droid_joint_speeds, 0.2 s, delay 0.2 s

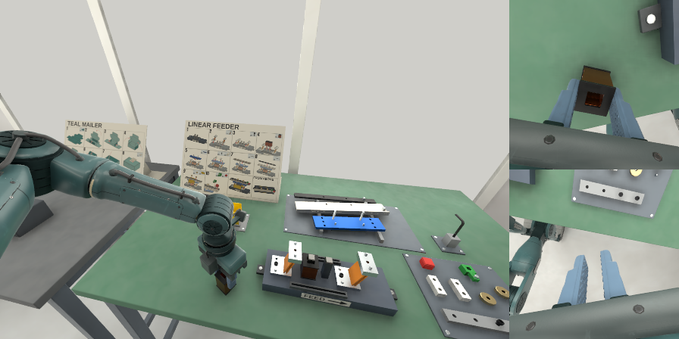R joints 107 90 -86 119 -79 108 6, 325 -409 232, -1 1 -100, 42 -91 -1, 18. L joints 99 39 -118 119 84 -67 50, 371 143 41, 1 0 -100, -49 -87 0, 36. Torso joints 382. Base. Head 11 31. Camera 117 18 513, 84 17 -52, 20 -98 0

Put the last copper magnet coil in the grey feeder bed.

[0.02, -0.01, 0.01, -0.02, 0.02, 0.03, 0.00, 0.84, 0.40, -0.08, 0.21, 0.03, 0.52, -0.24, -0.26, 0.76, -0.011, 0.000, 0.000, 0.00, 0.00, 0.00]
